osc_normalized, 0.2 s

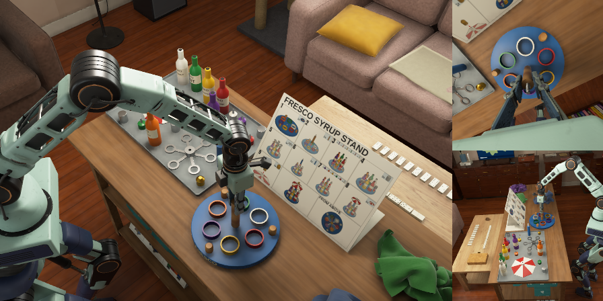R 576 -47 135, 2 -1 -100, 20 -98 1, 24. Base. Camera 376 -715 1184, 16 63 -76, 97 -26 -1

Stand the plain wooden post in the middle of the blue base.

[0.000, 0.000, 0.000, 0.000, 0.000, 0.000, 0.38, 0.000, 0.000, 0.000]
